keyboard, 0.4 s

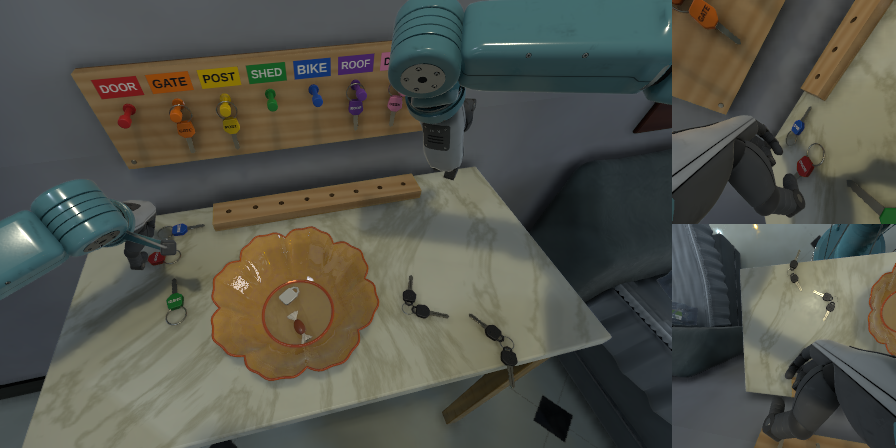R 197 286 430, 54 36 76, -7 92 -38, 20, tips 17 22 106, 17 72 108, 6 43 74. L -340 465 346, -25 97 -4, 15 0 -99, 20, tips 17 -23 106, 17 -71 107, 6 -44 74. Base. Head -13 49. Camera 504, 0 75 66, 100 0 0

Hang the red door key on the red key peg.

R> d6 r1 s5 e4 j3 L> x1
